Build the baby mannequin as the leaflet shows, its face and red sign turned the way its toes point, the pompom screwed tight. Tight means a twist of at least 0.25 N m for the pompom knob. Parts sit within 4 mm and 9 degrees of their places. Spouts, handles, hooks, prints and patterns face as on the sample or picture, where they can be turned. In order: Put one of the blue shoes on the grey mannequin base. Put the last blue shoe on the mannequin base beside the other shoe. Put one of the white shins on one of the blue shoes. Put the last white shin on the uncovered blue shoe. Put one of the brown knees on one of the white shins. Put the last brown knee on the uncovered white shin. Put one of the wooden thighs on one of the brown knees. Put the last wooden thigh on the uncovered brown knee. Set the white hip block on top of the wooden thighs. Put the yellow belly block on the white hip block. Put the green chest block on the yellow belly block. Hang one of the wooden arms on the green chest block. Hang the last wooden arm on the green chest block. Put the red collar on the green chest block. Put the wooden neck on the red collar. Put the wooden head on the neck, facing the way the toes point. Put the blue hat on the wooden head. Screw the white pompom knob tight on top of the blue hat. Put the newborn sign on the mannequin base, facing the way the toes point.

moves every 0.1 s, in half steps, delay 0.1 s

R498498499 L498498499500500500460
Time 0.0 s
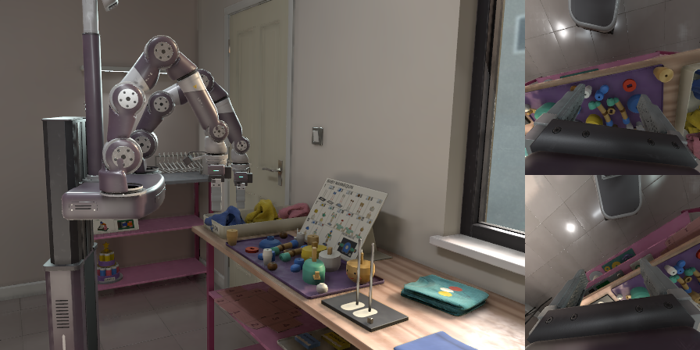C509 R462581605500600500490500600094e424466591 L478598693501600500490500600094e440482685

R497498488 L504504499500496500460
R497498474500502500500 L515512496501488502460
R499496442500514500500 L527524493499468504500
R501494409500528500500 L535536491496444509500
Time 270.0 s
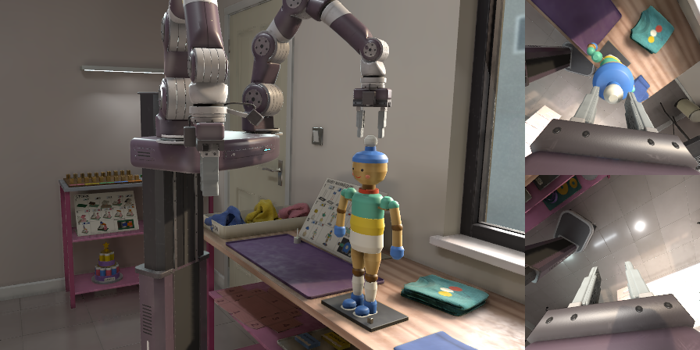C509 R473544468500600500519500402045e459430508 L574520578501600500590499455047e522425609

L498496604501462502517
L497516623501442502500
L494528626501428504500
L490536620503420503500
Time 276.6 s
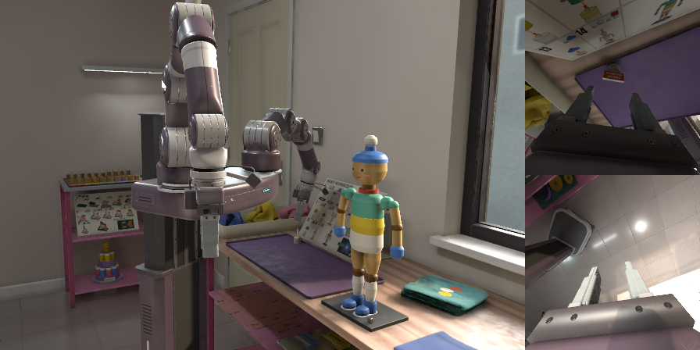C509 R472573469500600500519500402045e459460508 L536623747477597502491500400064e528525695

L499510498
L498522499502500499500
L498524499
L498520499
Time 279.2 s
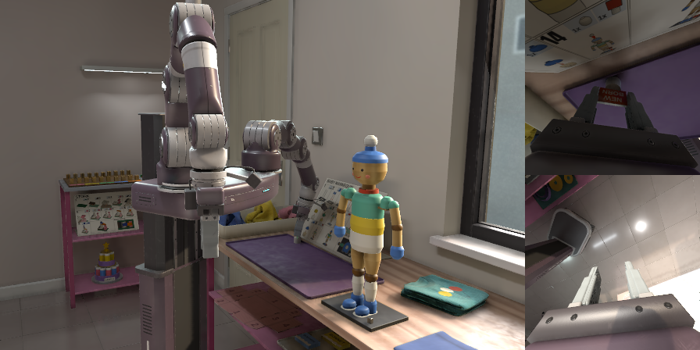C509 R472573469500600500519500402045e459460508 L536641747478598503492501400048e528542695

hold
hold
L500476500
L499446498
L500402494500502500500
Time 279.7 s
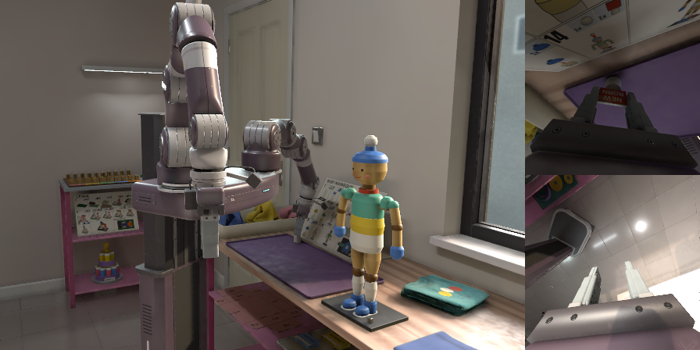C509 R473573469500600500519500402045e459460508 L536636747478598503492502400048e528537695

L500368485498506501500
L503348470498514501500
L504344451498522501500
L508350430498528501500
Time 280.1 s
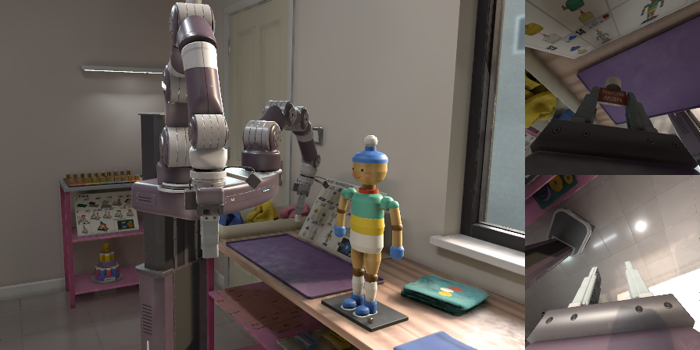C509 R472573469500600500519500402045e459460508 L537608741479598506482502402048e528506690

L510360411497530503500
L511376392497534503500
L511388377496536501500
L510404367496538501500
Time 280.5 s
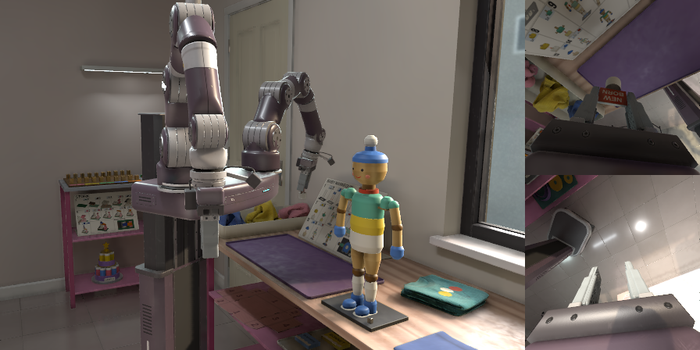C509 R472573469500600500519500402045e459460508 L540582721481598511460502409048e526478672

L510414357496540501500
L509428353496542501500
L510436349498546501500
L507446347496546501500
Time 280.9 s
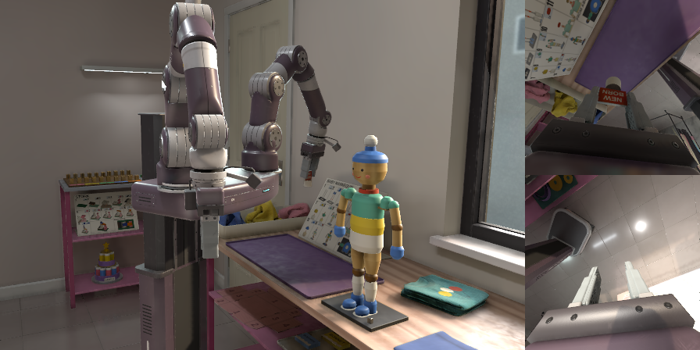C509 R472573468500600500519500402045e459460508 L542567691485597517434502425048e519461647

Re500502500 L506452343496548501500e449444402
L505458346496548501500
L505464346496548501500
L504472342496550501500
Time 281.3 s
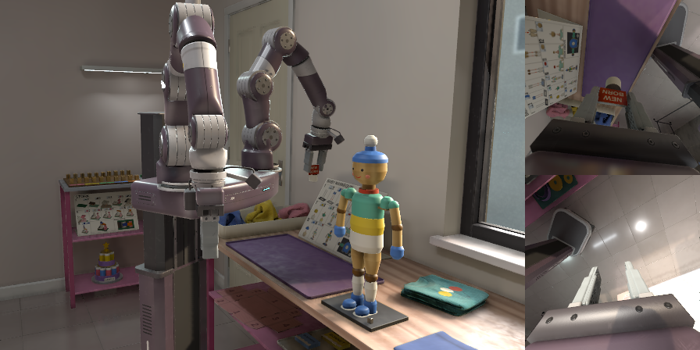C509 R472574468500600500519500402045e459460508 L544558659490597522413502451048e506452628

L503474338494552502500
L501480340494550502500
L503484338494550502500
L503490340494550502500
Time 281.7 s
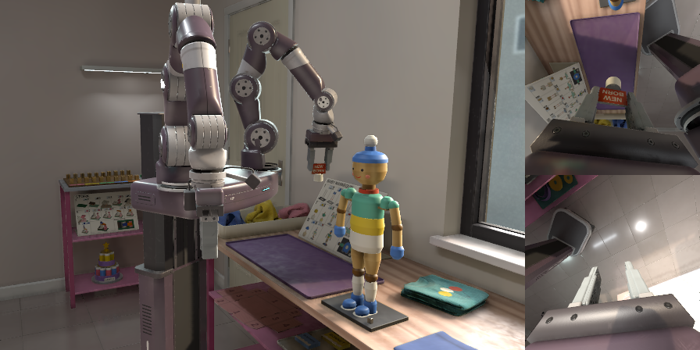C509 R472574468500600500519500402045e459460508 L545553626498597524401502486048e497450624

L503494338494552502500
L502502336495550503500
L502508334497550503500
L504518334496548501500
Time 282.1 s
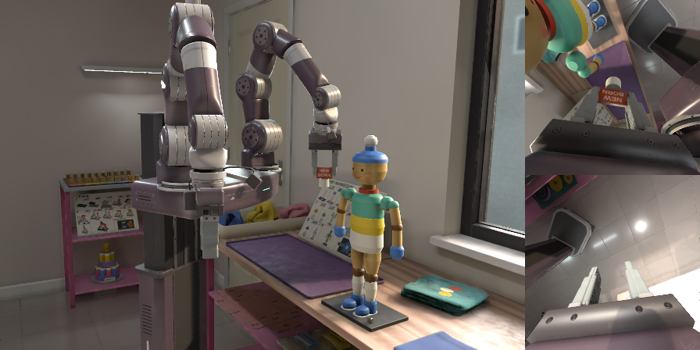C509 R472573468500600500519500402045e459460508 L546553592506597523402501522048e506451615

L505528339496546501500
L508544343496546501500
L512560348496546501500
L521584366496544501500
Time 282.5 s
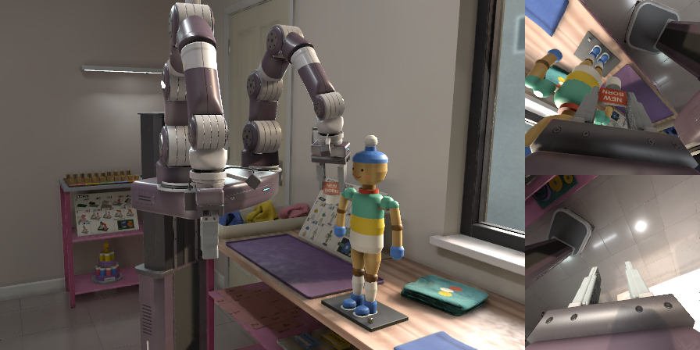C509 R472574468500600500519500402045e459460508 L547562560512597520414500551048e515459593

L530606385496542499500
L541628419496538499500
L549642450496536499500
L556650483496534499500
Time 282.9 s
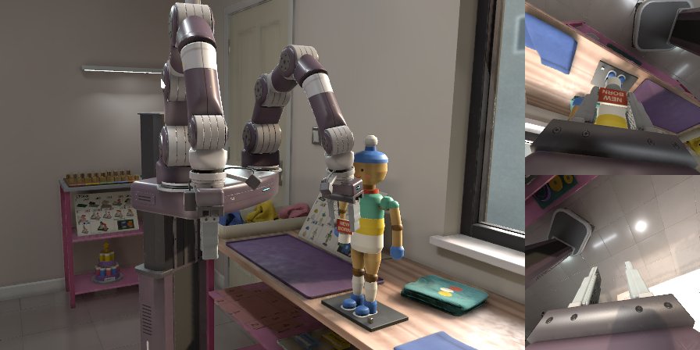C509 R472574468500600500519500402045e459460508 L555587541516597516431499573048e524478572

L558652507496532499500
L557644528496526499500
L554634540498520499500
L545606538498512499500
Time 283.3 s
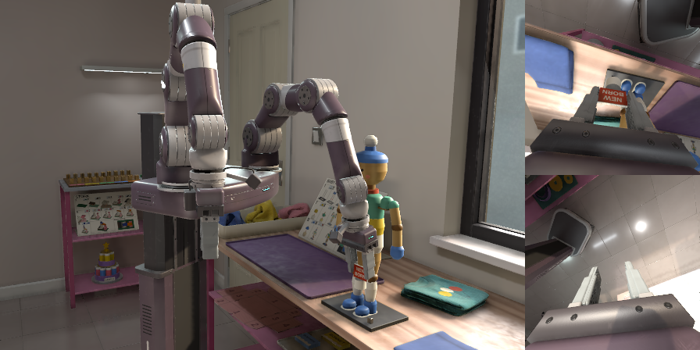C509 R472574468500600500519500402045e459460508 L567616545518598512446500584048e537500566

L536584534
L526560528
L518542522
L512528515
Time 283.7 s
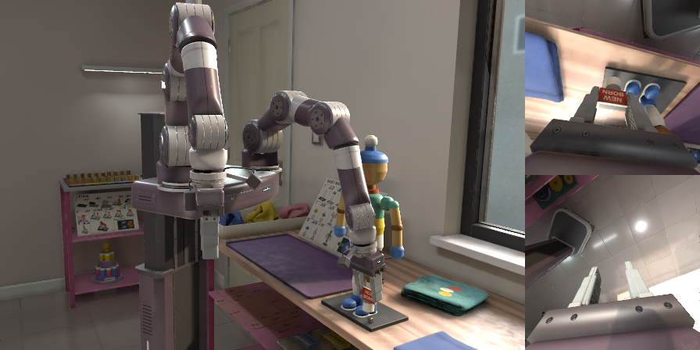C509 R472574468500600500519500402045e459460508 L573630551518598511448500585048e543512568

L509518510
hold
hold
hold
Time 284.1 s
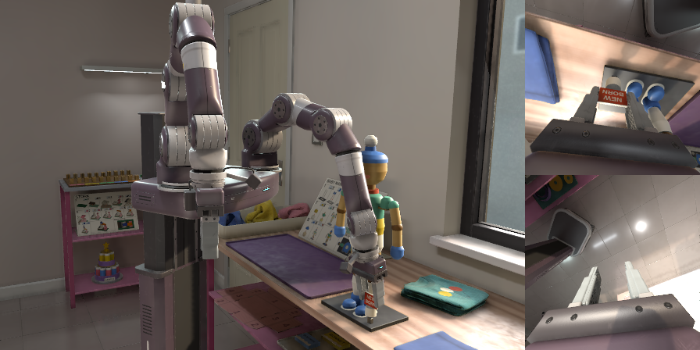C509 R472574468500600500519500402045e459460508 L574633552519598511448501585048e544514568

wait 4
L500500506
hold
hold
L499498502
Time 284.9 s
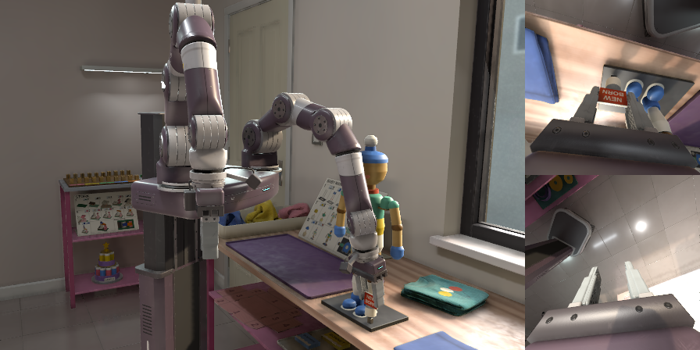C509 R472574468500600500519500402045e459460508 L574633552519598511448501585048e544514568

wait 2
L501502502499502498500
L501508502501502496500
L499510502
L499510502
